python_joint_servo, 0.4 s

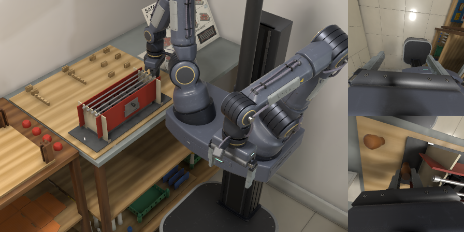R joints 45 -13 -61 141 -12 26 154, -7 -402 83, 1 0 -100, 95 32 1, 27. L joints -11 6 -1 103 -20 76 17, 385 222 276, 0 0 -100, 0 -100 0, 110. Torso joints 527. Base. Camera 1134 625 1178, -59 -48 -64, -64 77 2
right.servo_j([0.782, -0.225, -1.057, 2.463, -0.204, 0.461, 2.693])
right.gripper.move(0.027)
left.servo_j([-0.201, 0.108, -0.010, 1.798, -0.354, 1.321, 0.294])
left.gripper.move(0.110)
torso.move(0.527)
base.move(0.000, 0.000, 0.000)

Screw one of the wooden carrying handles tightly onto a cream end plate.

right.servo_j([1.143, -0.128, -0.753, 2.462, 0.075, 0.443, 3.010])
right.gripper.move(0.000)
left.servo_j([-0.200, 0.110, -0.010, 1.798, -0.354, 1.319, 0.294])
